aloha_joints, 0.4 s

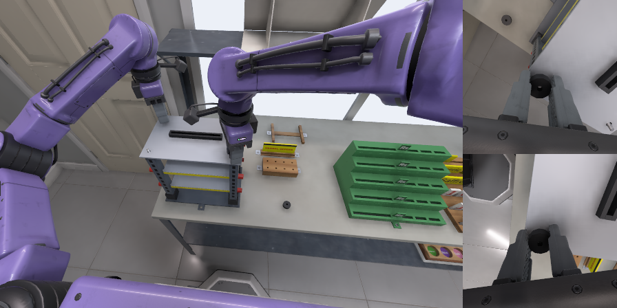R joints 159 -7 42 96 12 -75 135, 413 30 285, 0 0 -100, 93 36 0, 25. L joints 92 47 110 88 -32 -145 -146, 542 260 287, 0 0 -100, -90 -43 0, 25. Torso joints 741. Base. Head 6 52. Camera 125 8 651, 62 6 -78, 10 -99 0
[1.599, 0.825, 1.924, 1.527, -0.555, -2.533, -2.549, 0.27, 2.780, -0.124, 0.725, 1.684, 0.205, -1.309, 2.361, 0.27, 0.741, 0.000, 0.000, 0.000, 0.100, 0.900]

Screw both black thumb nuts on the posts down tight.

[1.596, 0.824, 1.927, 1.526, -0.555, -2.536, -2.559, 0.46, 2.779, -0.124, 0.725, 1.683, 0.205, -1.309, 2.361, 0.46, 0.742, 0.000, 0.000, 0.000, 0.100, 0.899]
